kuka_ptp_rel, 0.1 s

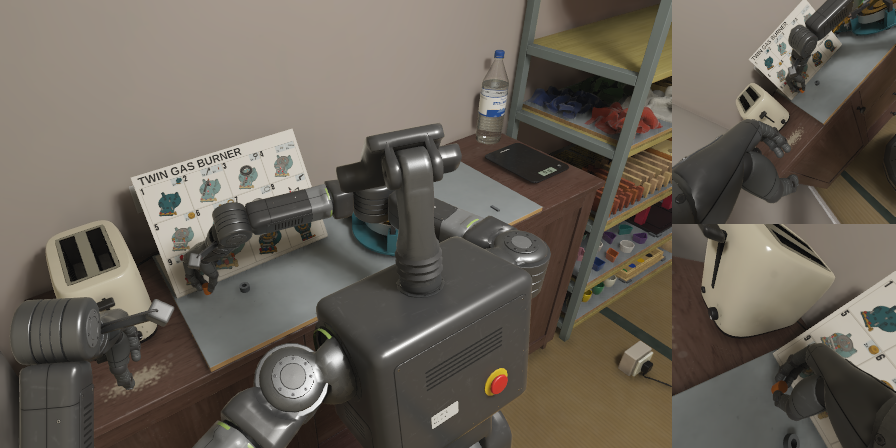R joints 101 -9 -91 68 63 -65 54, 541 211 68, 0 0 -100, 86 50 0, 11, tips 15 35 123, 23 60 125, 6 61 125, -10 41 57, -22 41 52. L joints 124 113 -55 130 118 -103 11, 216 408 258, 0 0 -100, -97 26 0, 34, tips 15 -23 124, 23 -71 126, 6 -71 126, -10 -40 66, -22 -39 60. Torso joints 186. Base. Camera -366 374 847, 71 -40 -59, -53 -85 -5

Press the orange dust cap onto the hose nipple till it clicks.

R: PTP_REL {A1 1.76, A2 0.08, A3 0.03, A4 0.08, A5 1.72, A6 -0.33, A7 -0.22}
R: GRIP(0.0)
L: PTP_REL {A1 0.04, A2 -0.12, A3 0.24, A4 -0.12, A5 0.11, A6 -0.18, A7 0.09}
SET_torso({t1 -0.9})
